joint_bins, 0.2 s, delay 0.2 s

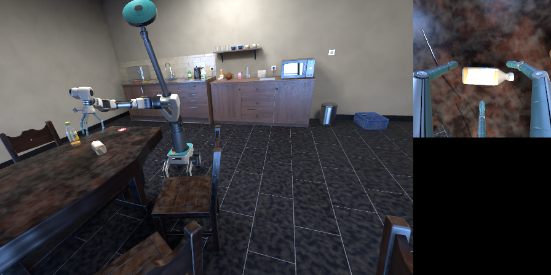R joints 122 52 -69 72 -102 109 -8, 739 -367 916, 22 -6 -97, -88 -43 -17, 135, tips 0 -74 199, 64 37 200, -64 37 199. Torso joints 101. Base. Camera 1817 767 1375, -89 -22 -41, -20 98 -9

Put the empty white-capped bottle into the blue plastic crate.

131 122 115 113 137 127 121 197 128 128 128 128 128 128 128 128 128 127 128 128 128
